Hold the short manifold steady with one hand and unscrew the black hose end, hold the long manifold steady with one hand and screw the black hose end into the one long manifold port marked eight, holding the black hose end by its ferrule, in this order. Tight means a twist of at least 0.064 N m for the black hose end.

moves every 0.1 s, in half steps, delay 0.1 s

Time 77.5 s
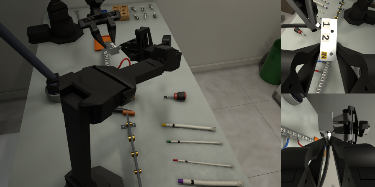C549 R482607397420506560493400501010 L470613397536572440413502451030

R496476504592504561500
R494476503581502551500
R494476503566500542500
R492478503545498527500
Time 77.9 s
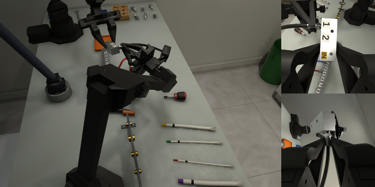C549 R483606397427458554519412458010 L471613398536571440413501450030

R492480503526498515525
hold
R492484503
hold
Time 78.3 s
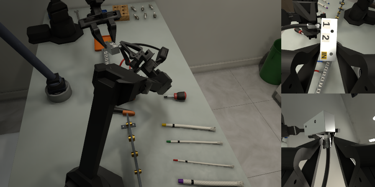C549 R482605397429449549525417450032 L471613398536571440413502450030

hold
hold
R500488500502500496500
R498482498487500486500
R498476496471502475500
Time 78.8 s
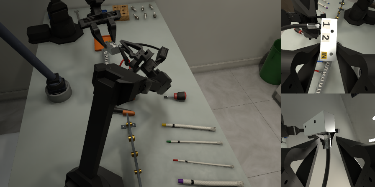C549 R482605397429449549525417450035 L471613398536571440413502450030

R501466494450502458500
R499458492438504447500
R497464494426502439500
R494470497423502435500
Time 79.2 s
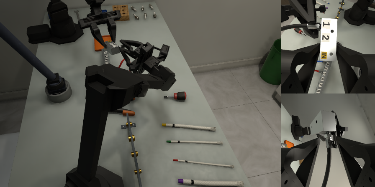C549 R481606398421487560506401486035 L471613398536571440413502450030

R496474498421502433500
R499478494421502433500
R501488494417500434500
R503500492414498438500
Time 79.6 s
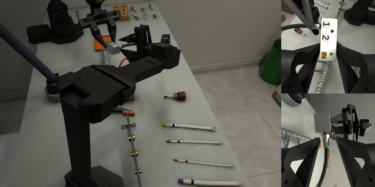C549 R481608398423535554479407530035 L471613398536571440413502450030

R505498491415498436500
R505498491413496436500
R509500491413496436500
R509496491414498438500
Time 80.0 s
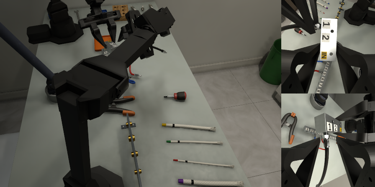C549 R482609396442578524454444568035 L471613398536571440413502450030

R507494493428498445500
R505492493442498457500
R502492496465498472500
hold
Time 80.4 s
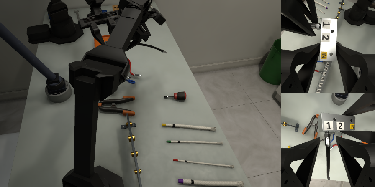C549 R484610395466593489443489582035 L471613398536571440413502450030

R500490500495500493500
hold
hold
R498490500502500498465
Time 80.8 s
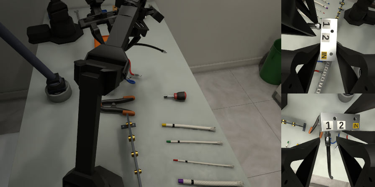C549 R484610395469594484443496582035 L471613398536571440413502450030

hold
hold
hold
hold
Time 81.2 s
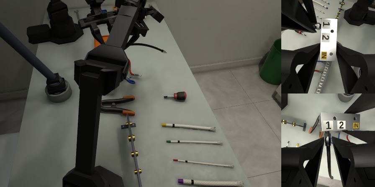C549 R484610395470594483443496582010 L471613398536571440413502450030

hold
R496486500506500501500
R492476499521498510500
R488466497542498523500
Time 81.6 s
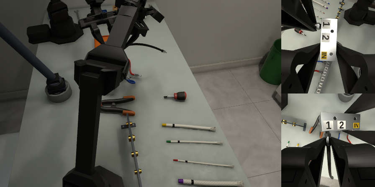C549 R484610395469594484443495582010 L471613398536572440413502450030

R486462500566500536500
R483460504583500546500
R483458506595502551500
R483456506600502556500
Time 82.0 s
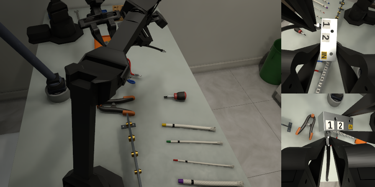C549 R483610396448584515449455573010 L471613398536572440413501450030

R485454506602502556500
R487454507602504556500
R489464507600504560500
R493474507597504563500
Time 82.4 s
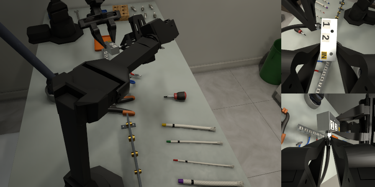C549 R482609397427547549470413538010 L471613398536572440413501450030

R495476506595504563500
R497476506595504563500
R495476506593504563500
R494476503592502561500
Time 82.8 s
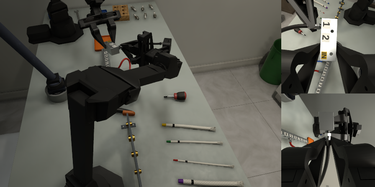C549 R483607397421492560501401488010 L471613398536572440413502450030

R494474503581502551500
R492474503568500542500
R492476503545498527500
R489478505526498515525
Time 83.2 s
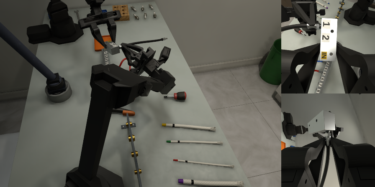C549 R483606397428453552522415453010 L471613398536572440413502450030

hold
hold
hold
hold
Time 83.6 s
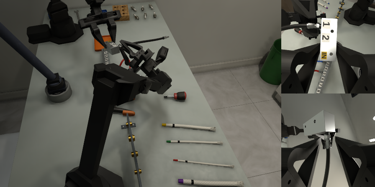C549 R482604398429449549525417450035 L471613398536571440413502450030

hold
R500488500502500496500
R498482498489500487500
R498478496471502475500
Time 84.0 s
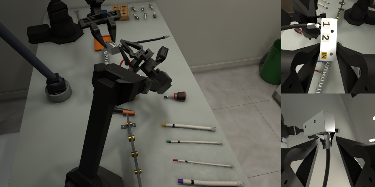C549 R482606398428453551524414454035 L471613398536571440413502450030

R499468494450504460500
R499460492438504447500
R497464494426502439500
R494470495423502435500
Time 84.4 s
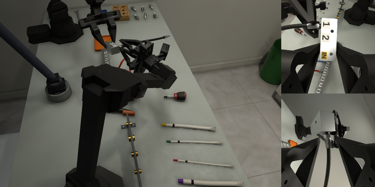C549 R481606398421487560506401486035 L471613398536571440413502450030

R497472494421502435500
R499476494421502433500
R501490492417500434500
R503502492415498436500
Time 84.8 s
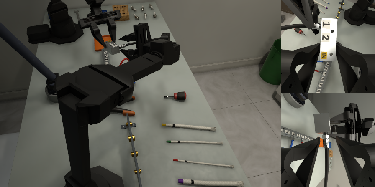C549 R481608398425541552476410536035 L471613398536571440413502450030

R505500491415498436500
R505496491414496438500
R507498493412498438500
R509496493414498438500
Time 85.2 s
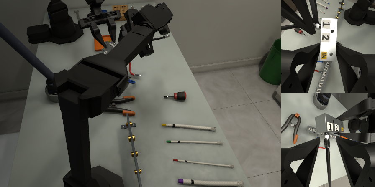C549 R482609396445581520452450572035 L471613398536571440413502450030

R507492493426498445500
R505492494442498457500
R502490496465498472500
hold
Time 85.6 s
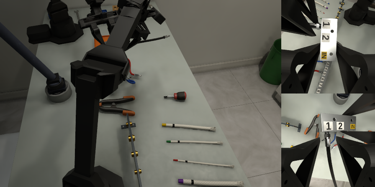C549 R483609395467593487444492582035 L471613398536571440413502450030

R500490498495500493500
hold
hold
hold
R498490500502500498465
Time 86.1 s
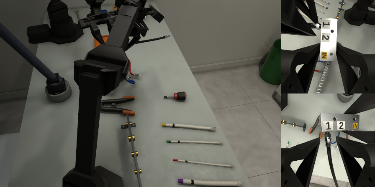C549 R484609395469594484444496582035 L471613398536571440413502450030

hold
hold
hold
hold
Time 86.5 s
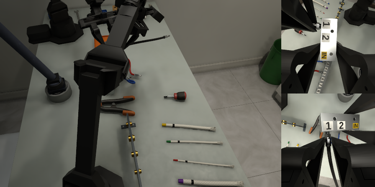C549 R484609395470594484444496583011 L471613398536571440413502450030

hold
R494482499511498505500
R490470499530498516500
R486464498553498528500
R484460500576500541500
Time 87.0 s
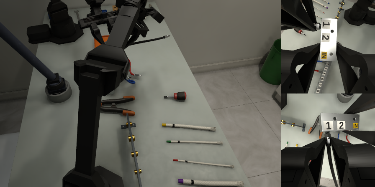C549 R484610395465593488443489582010 L471613398536572440413501450030

R483460504591500549500
R483458504599502554500
R485456506602504556500
R487456507602504556500
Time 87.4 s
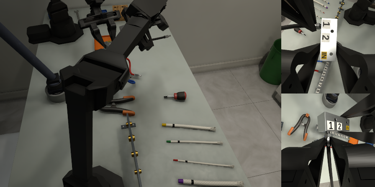C549 R483610396442577525453442567010 L470613398536572440413501450030

R489460505600504558500
R493472505596504561500
R496476504595504563500
R500478504595504563500
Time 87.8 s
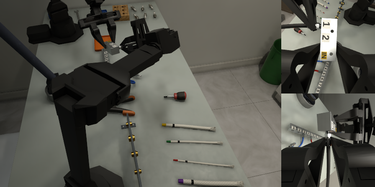C549 R482608397424534555477406526010 L470613397536571440413502450030

R500478504595504563500
R496478504593502563500
R496478504586502556500
R494476503575500547500
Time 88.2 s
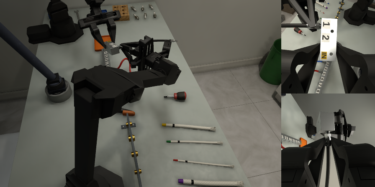C549 R483606397422478559508403476010 L471613398536571440413502450030

R494476503556500535500
hold
R489480505519498510525
R489480505
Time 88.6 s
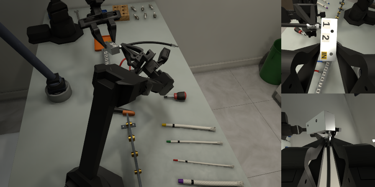C549 R483606397429450550524416451010 L471613398536571440413501450030

hold
hold
hold
hold
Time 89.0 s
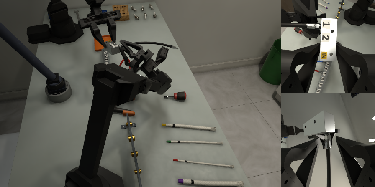C549 R482604397430448549525417450035 L471613398536571440413502450030

R500486498495500493500
R498480496480500482500
R498474496459502467500
R499462494443504451500
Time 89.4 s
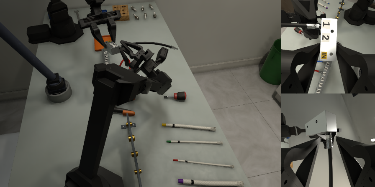C549 R482606398426459554522411461035 L471613398536571440413502450030

R497460494430504442500
R495468493423502437500
R494472495421502435500
R496474496421502433500
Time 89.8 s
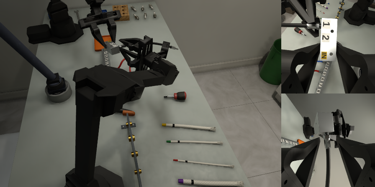C549 R481606398420501560499400499035 L471613398536571440413502450030

R499482494419500434500
R501494492417498436500
R503500490414496438500
R505496491415496436500
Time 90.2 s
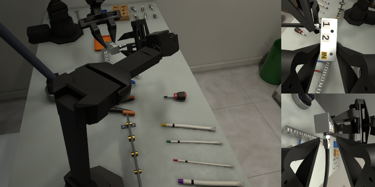C549 R481609397428553546469417547035 L471613398536571440413502450030

R509500491412496438500
R511498493412498438500
R509494493420498443500
R507492495433498450500
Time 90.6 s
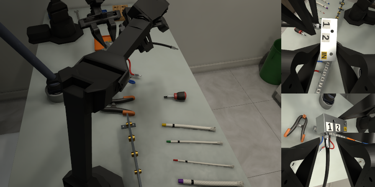C549 R483609395451587509448463577035 L471613398536571440413502450030

R503490494454498465500
R500490496474498479500
hold
hold
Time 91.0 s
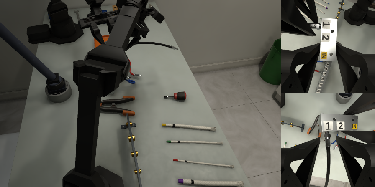C549 R484609395468593484444494582035 L471613398536571440413502450030

R500490500502500496465
hold
hold
hold
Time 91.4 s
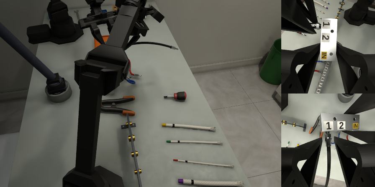C549 R484609395469594483443496582017 L471613398536571440413502450030

hold
hold
R496486500506500501500
R492476499521500510500
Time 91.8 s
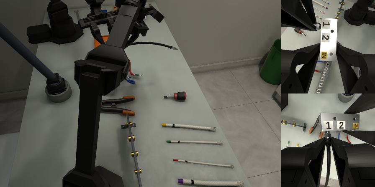C549 R484609395469594483443496582010 L471613398536571440413502450030

R486466496542500523500
R484462500566500538500
R484460502585500546500
R483460506597502553500
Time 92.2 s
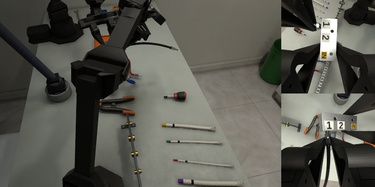C549 R483610395457590500445474579010 L470613398536572440413501450030

R483458506601502554500
R485456508602504556500
R487456509602504556500
R489466509598504559500
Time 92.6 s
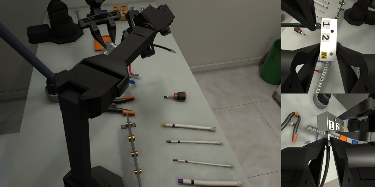C549 R483609396433563539461425554010 L471613398536572440414501450030

R491476509596504561500
R493478507596504561500
R495478507595504563500
R493478505595502563500
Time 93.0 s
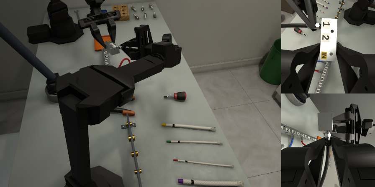C549 R483607397421513560489401508010 L471613398536572440413501450030

R491478505592502559500
R491476505581500551500
R491476505566500540500
R489478505545498527500
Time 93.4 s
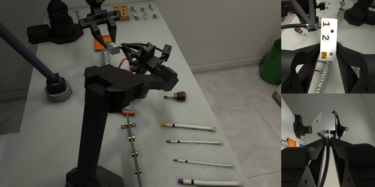C549 R483606397426462555517409461010 L471613398536572440414501450030

R487480507526498515525
R487480507
R492484503508498501500
hold
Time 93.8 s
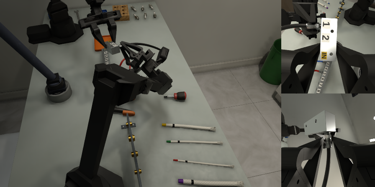C549 R482605398429449549525417450029 L471613398536571440413502450030

hold
R500490500
R500488500502500496500
R498484496487500486500
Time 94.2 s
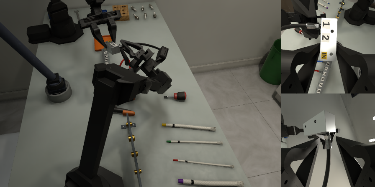C549 R482605398429449549525417450035 L471613398536571440413502450030

R499476494471502475500
R501466492450504460500
R501458492438504447500
R497464494426502439500
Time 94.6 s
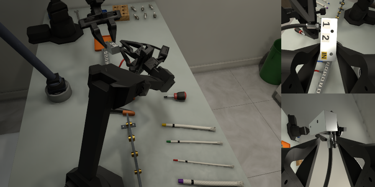C549 R482606398423474558513404474035 L471613398536571440413502450030

R494470495421502435500
R497472494421502433500
R499474492421502433500
R501486492419500434500
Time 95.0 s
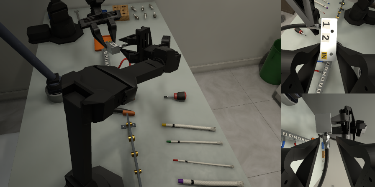C549 R482607398422528556483404524035 L471613398536571440413502450030

R503498492415498436500
R505498493415498436500
R507496491413496436500
R509498493412498438500
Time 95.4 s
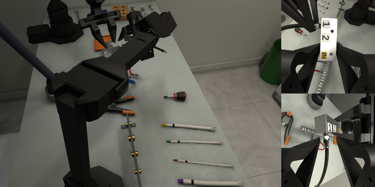C549 R482608396439574529456438565035 L471613398536571440413502450030

R509494493414498438500
R507490493428498445500
R505490494442498457500
R502490496465498472500
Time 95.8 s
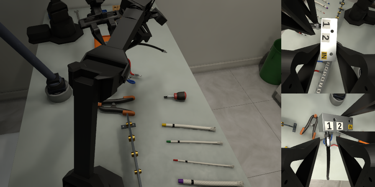C549 R484609395464593492444485582035 L471613398536571440413502450030

hold
hold
R500490500500500496500
hold
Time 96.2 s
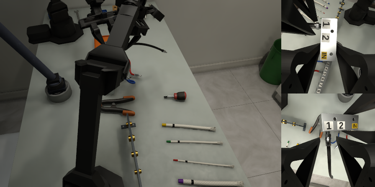C549 R484609395470594484443496582035 L471613398536571440413502450030

R498490500
R498490500502500498465
hold
hold
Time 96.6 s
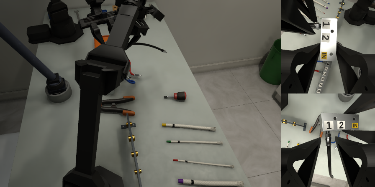C549 R484609395470594484443496582022 L471613398536571440413502450030

hold
hold
hold
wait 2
R494478499525500513500
